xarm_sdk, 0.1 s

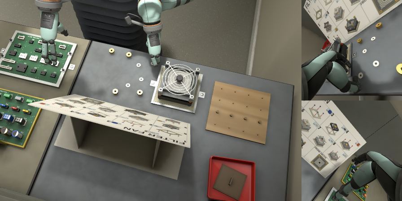R 462 16 244, 0 0 -100, 100 0 0, 81, tips 13 -10 103, 18 89 104, 3 90 105. L 309 253 32, 0 0 -100, -88 -47 0, 17, tips 14 -18 91, 14 -59 92, 5 -37 62. Base. Camera 841 386 933, -38 -10 -92, -25 97 0
right.set_servo_cartesian([462.4, 15.8, 244.3, -179.9, 0.1, 89.9])
right.set_gripper_position(850)
right.move_thumb(12.6, -10.3, 103.3)
right.move_index(17.8, 89.0, 104.3)
right.move_middle(3.4, 89.6, 105.3)
left.set_servo_cartesian([308.9, 253.2, 31.9, -179.9, 0.2, -61.8])
left.set_gripper_position(179)
left.move_thumb(13.8, -18.3, 90.5)
left.move_index(14.0, -59.0, 91.5)
left.move_middle(5.4, -36.8, 62.1)
base.move(0.0, 0.0, 0.0)

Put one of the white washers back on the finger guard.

right.set_servo_cartesian([462.2, 15.6, 244.3, -179.9, 0.0, 89.9])
left.set_servo_cartesian([309.0, 253.7, 32.1, -179.9, 0.1, -61.8])
left.set_gripper_position(159)
left.move_thumb(13.7, -19.2, 90.3)
left.move_index(14.0, -58.0, 91.5)
left.move_middle(5.4, -36.1, 61.7)
base.move(-0.1, -0.1, 0.0)
